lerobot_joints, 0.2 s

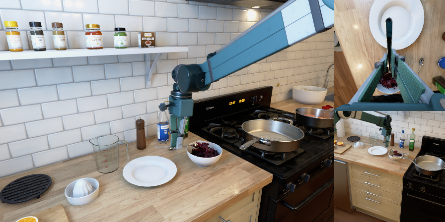R joints -34 58 114 4 91 88, 926 634 138, -5 4 -100, 81 59 -1, 11. Torso joints 312. Camera 62 500 573, 93 20 -31, 20 -98 -1
{"j1.pos": -34.2, "j2.pos": 58.1, "j3.pos": 114.1, "j4.pos": 3.8, "j5.pos": 91.0, "j6.pos": 88.0, "grip.pos": 7, "t1.pos": 312.4}

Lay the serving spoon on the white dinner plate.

{"j1.pos": -35.3, "j2.pos": 57.6, "j3.pos": 114.0, "j4.pos": 0.2, "j5.pos": 90.5, "j6.pos": 89.1, "grip.pos": 0, "t1.pos": 312.4}
